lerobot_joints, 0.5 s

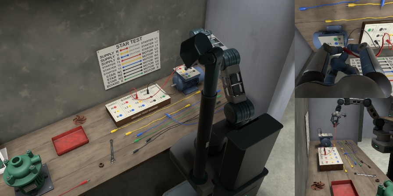R joints 92 -82 29 69 -7 66 -44, 571 -225 1038, 28 1 -96, 71 67 21, 0, tips 0 -16 157, 26 0 161, 0 -23 98, 5 0 143. Torso joints 567. Base. Camera -532 624 2006, 67 -32 -67, -49 -87 -7
{"j1.pos": 91.5, "j2.pos": -82.4, "j3.pos": 28.8, "j4.pos": 68.6, "j5.pos": -7.4, "j6.pos": 66.2, "j7.pos": -44.4, "grip.pos": 0, "thumb_x.pos": 0.0, "thumb_y.pos": -15.6, "thumb_z.pos": 157.3, "index_x.pos": 26.2, "index_y.pos": 0.0, "index_z.pos": 160.8, "middle_x.pos": 0.0, "middle_y.pos": -23.3, "middle_z.pos": 98.4, "ring_x.pos": 4.8, "ring_y.pos": 0.0, "ring_z.pos": 142.7, "t1.pos": 566.7, "forward.pos": 0.0, "left.pos": 0.0, "turn_left.pos": 0.0}

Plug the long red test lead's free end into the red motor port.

{"j1.pos": 73.0, "j2.pos": -53.4, "j3.pos": 36.2, "j4.pos": 52.6, "j5.pos": -26.2, "j6.pos": 69.3, "j7.pos": -15.0, "grip.pos": 0, "thumb_x.pos": 0.0, "thumb_y.pos": -15.5, "thumb_z.pos": 157.3, "index_x.pos": 12.0, "index_y.pos": 0.0, "index_z.pos": 155.5, "middle_x.pos": 0.0, "middle_y.pos": -23.4, "middle_z.pos": 98.9, "ring_x.pos": 12.5, "ring_y.pos": 0.0, "ring_z.pos": 136.7, "t1.pos": 565.5, "forward.pos": 0.0, "left.pos": 0.0, "turn_left.pos": 0.0}
